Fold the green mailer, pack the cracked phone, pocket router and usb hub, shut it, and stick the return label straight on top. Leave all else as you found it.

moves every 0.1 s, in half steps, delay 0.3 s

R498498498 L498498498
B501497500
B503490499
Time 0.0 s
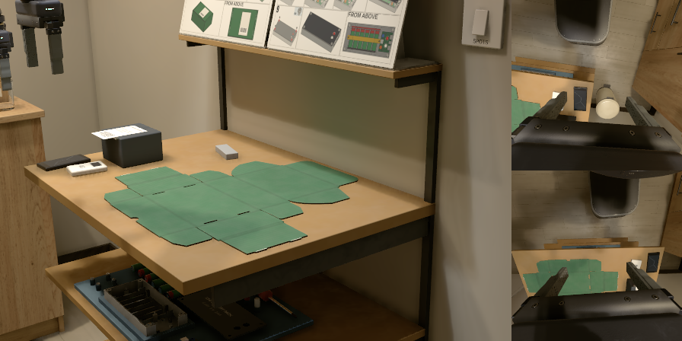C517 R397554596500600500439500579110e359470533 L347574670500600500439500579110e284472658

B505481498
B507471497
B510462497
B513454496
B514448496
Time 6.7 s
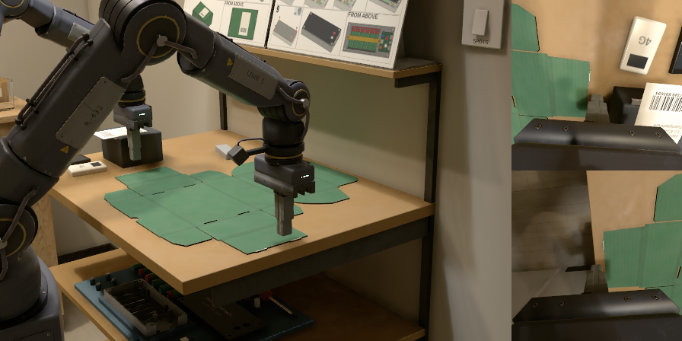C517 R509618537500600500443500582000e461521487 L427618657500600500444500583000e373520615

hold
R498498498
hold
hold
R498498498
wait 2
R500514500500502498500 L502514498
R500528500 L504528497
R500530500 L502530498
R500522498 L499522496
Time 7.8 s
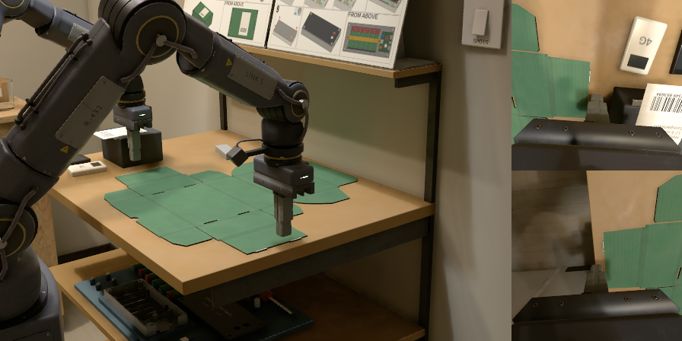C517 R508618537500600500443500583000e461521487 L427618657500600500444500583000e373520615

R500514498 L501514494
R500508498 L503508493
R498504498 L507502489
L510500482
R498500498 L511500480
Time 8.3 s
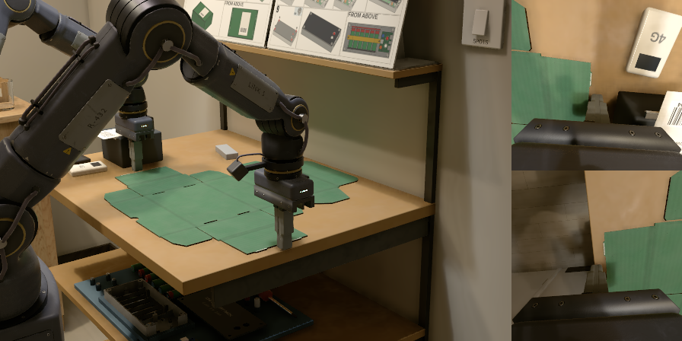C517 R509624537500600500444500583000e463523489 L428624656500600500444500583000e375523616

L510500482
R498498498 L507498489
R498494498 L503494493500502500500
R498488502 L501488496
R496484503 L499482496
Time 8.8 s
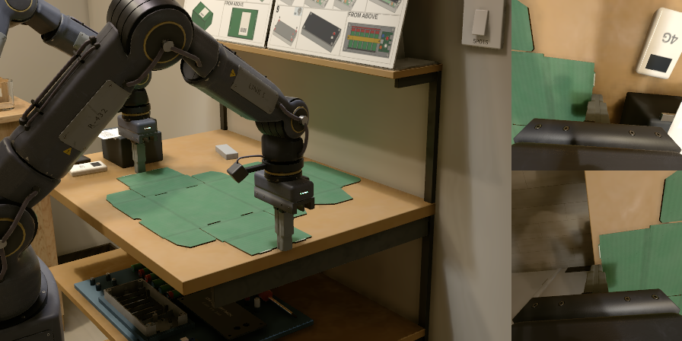C517 R509625537501600500444500583000e463523489 L430625653500600500444500583000e377522615

R490476499 L497476490
R483468494 L493468481
R472464490 L487466467
R464466485 L482466456
R455468480 L476468445
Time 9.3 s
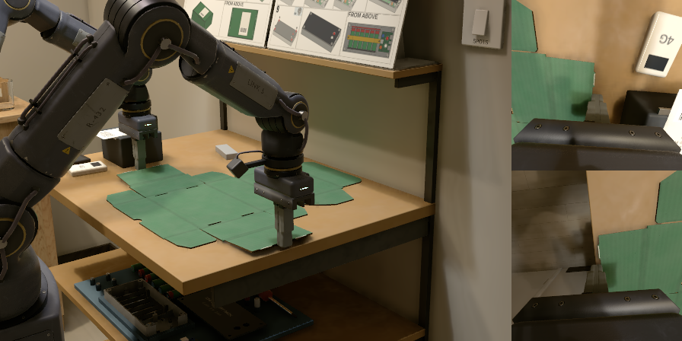C517 R508622536501600500444501583000e462521488 L430622652500600500444499583000e376521614

R448468477 L475468439
R447470479 L475472435
R447474481 L477476435
R447476485 L481478434
R450478491 L485478437
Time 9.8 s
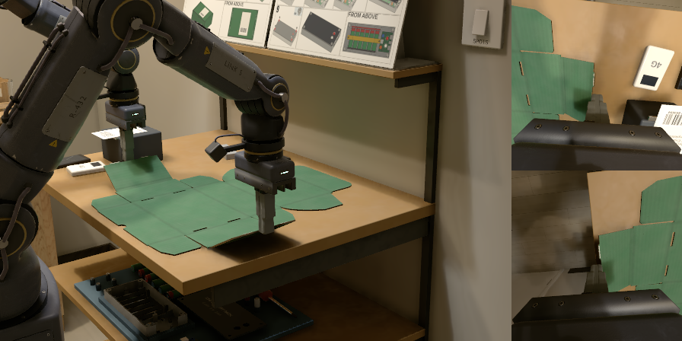C517 R498612530501600500444501583000e451513479 L424612641500600501444499583000e365511605

R456482500 L492482445498500500500
R465486507 L500486456
R479492509 L502492473
R492498503 L499500492
R506508485 L488512512
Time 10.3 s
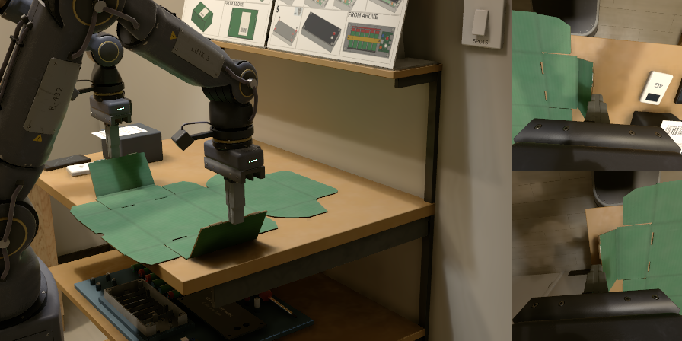C517 R488607527501600500444501583000e444509475 L420607627500600501444499583000e359507600

R518520467 L476522530
R525530460 L471530536
R528528468 L479530537
R542504498 L512506541
R559476532 L549478544
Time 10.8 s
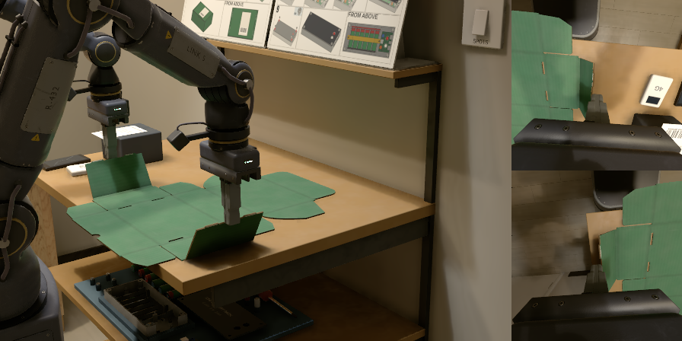C517 R488608525501600500444500583000e444509474 L418608627500600501444499583000e358507600

R564468552501500496500 L572468538504500497500
R559472560501500492500 L579472533507498495500
R556478569502500488500 L585480526511498492500
R553486573502502484500 L586488522515500492500
R549490576503502481500 L589490518517500490500
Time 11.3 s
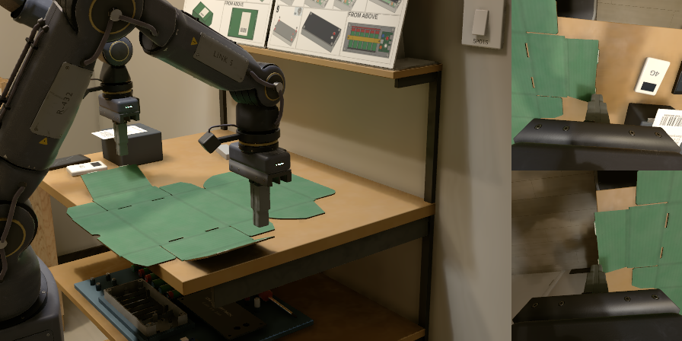C517 R500608527501600501444500583000e450512478 L425608638500600501444500583000e365511604

R548492580505502479500e523524549 L593490515517498490500
R547492578505500479500 L591492515517498490500
R550492580503500479500 L593492515516500488500
R550496580503502479500 L591496515516500488500
R545506576503502481500 L587508514517498490500
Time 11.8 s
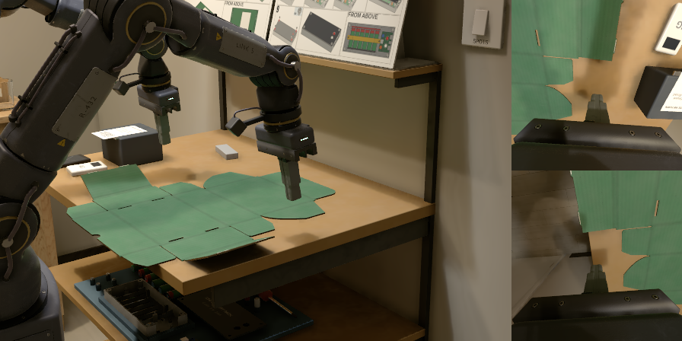C517 R515604547515599502446506584000e457518491 L449604644507599513443493582000e379516605

R533534560504500485500 L570534508515500492500
R520560542503500490500 L547560503509500493500
R509562521501500494500 L522562499
R501548510 L506548497
R498526500 L500524498502500500500
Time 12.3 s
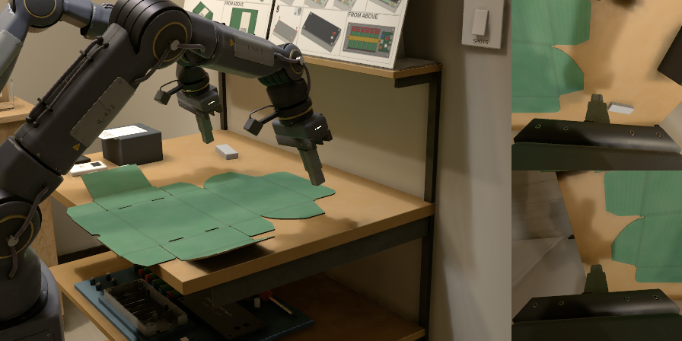C517 R527609568532595505448513584000e462528508 L473609648516595528441487580000e397526603

L498508498
hold
hold
R498514502 L498510500
R499526504500498500500 L498524500500498500500
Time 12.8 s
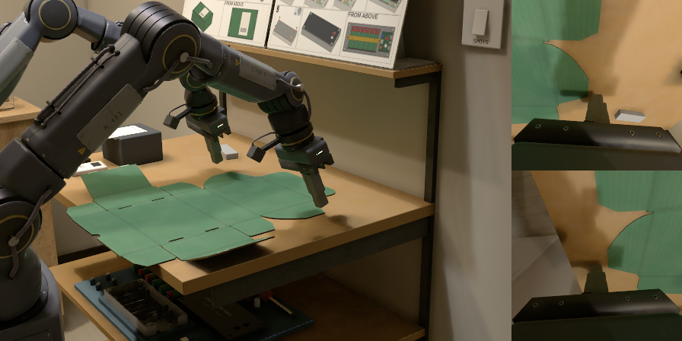C517 R528617570533594505448514584000e464530511 L475618648517594529441486580000e400529603

R499528504 L500528500
R496518503 L500518498
R494512503 L499510496500500498500
R495506505 L501508494
R493502507 L505504491
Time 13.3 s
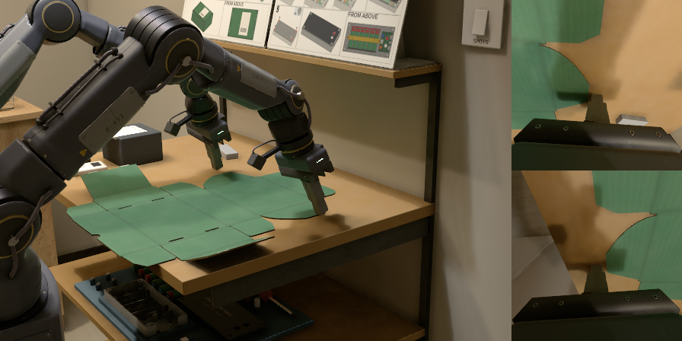C517 R528622571533594506447514584000e465533512 L476622648517594529440486579000e401531603

R493498507 L507498489
R495492505 L505490491
R496482503 L501482494
R495476505 L501476494
R493472507 L503476492
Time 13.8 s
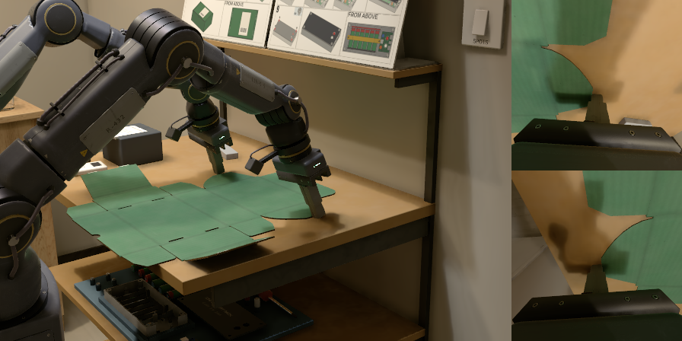C517 R527624573533594505448514584000e464533514 L477624647517594529440486579000e402531602

R490470512 L503484493
R486466516 L503492493
R483464521
R481466525 L503496492
R482470527
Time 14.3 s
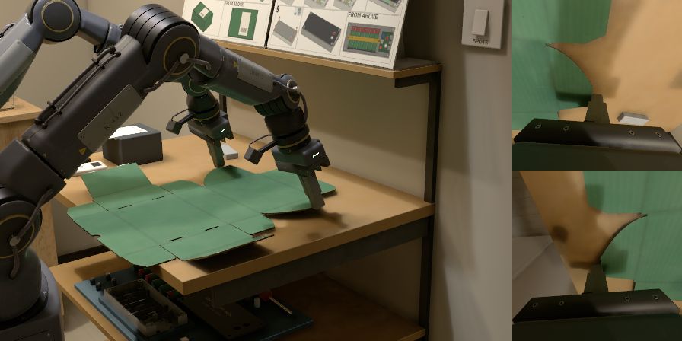C517 R527618573534594505448515584000e463531513 L477619646517594530440486579000e401529602

R480474527
R479480525
R483488521
R488494514
R494502503
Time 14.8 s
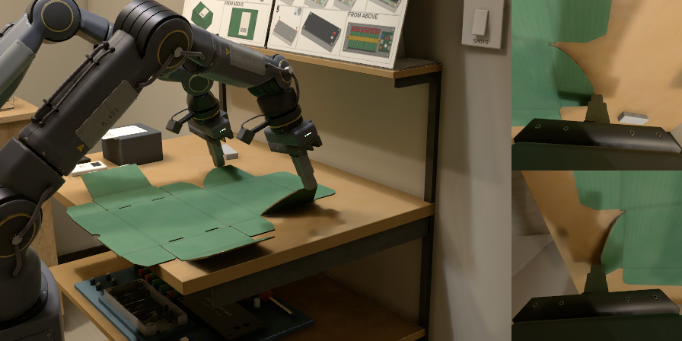C517 R523610578534594505448514584000e460529515 L477619646517594530440486579000e401529602

R506510487
R516520473 L501498496
R520526467 L496502503
R518526469504500501510 L489500506498500498510
R511516478514498510507 L476472489500500498506
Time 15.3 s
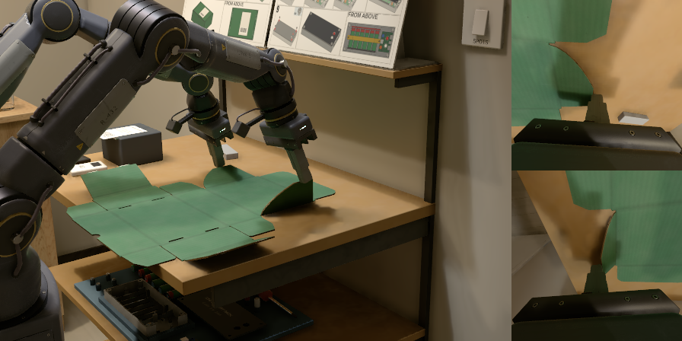C517 R523609579534594505448514584000e460529515 L477619646517594530440486579000e401529602

R502504486521496521509 L466442462501502496510
R497498490526496527500 L468446432505502489500
R497498492530496526507 L472468413506502485507
R497500494530496526500 L476486404508502485500
R497498492528496526503 L480492404508502485507
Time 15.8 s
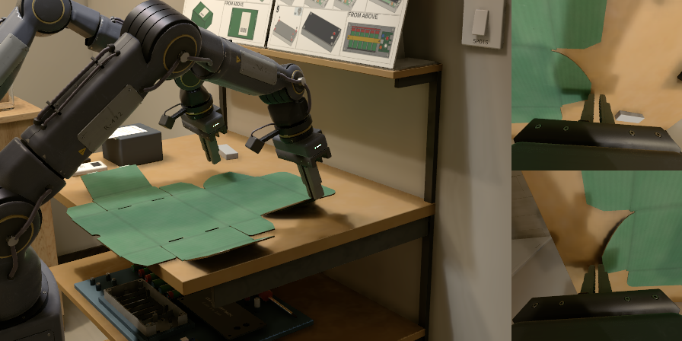C517 R526614574524596516445499584004e467531505 L472612642520593530441488579006e393520598

R495498495528496526500e537536448 L482496402506502483500
R495498495528494526504 L480496402506502483508
R495498493528494526500 L480498402508502483500
R497494492530496526503 L480498400508504483507
R497494492528496524500 L480496402508504483500
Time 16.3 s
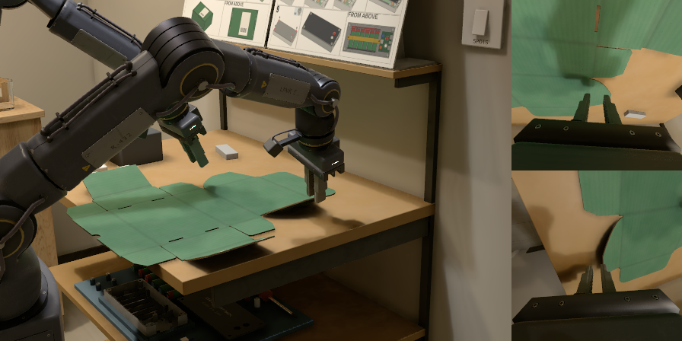C517 R525614572502592539446468578014e474536494 L467610619533588535440491580024e386511584

R495494493528496524504 L480496404508502483508
R495494493528496526500 L480496400508502483500
R497494492526496525500 L481496410506502483500e472516375
R497496496516498516500 L488496443503502490500e480510432
L495498480501500496500e495500495
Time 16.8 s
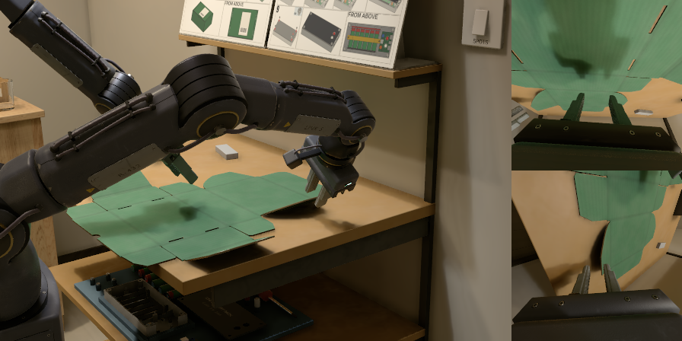C517 R525613570479577561455437563025e481547483 L462609592548578539442495581047e381506555

L498500500e502492530
R496498503502500500503 L498500500500500500507e503492534
R496496499509498507500 L491498467501502494500e489502481
R495496497519496518500 L484496430504502487500e470518417
R495496497518496516500 L485496435505502489500e473514435
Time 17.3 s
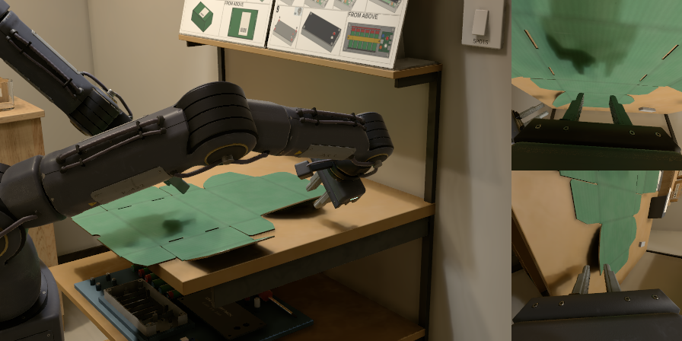C517 R525613569470565569462425554025e484554480 L460609580554573541442497581047e377508541

L492498473e494498501
L498500500500500498500e511486549
R498498502 Le517484560
Le517486564
Le517488562
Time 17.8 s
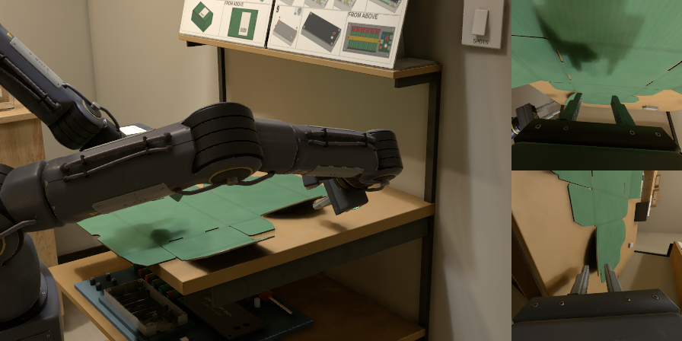C517 R524612569463554575468416545028e486560478 L458608569559568542443499582054e373509534

Le517494562
L498498500e517496560
R496498503500500502503 L497500496500500500506e517500552
R491504509505500505500 L492520475501500496500e527510506
R488508516509500507500 L489542451505502489500e538524454
